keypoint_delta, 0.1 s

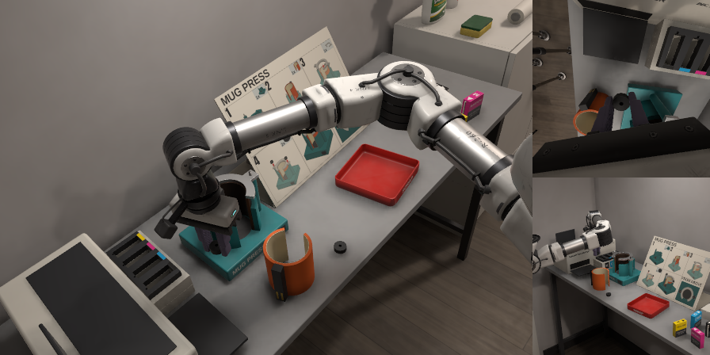R -169 655 556, 1 100 1, -92 1 39, 26. Base. Camera 816, -8 66 74, 99 12 0

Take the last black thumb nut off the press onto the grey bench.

R504558497472500504525500491 B500500500
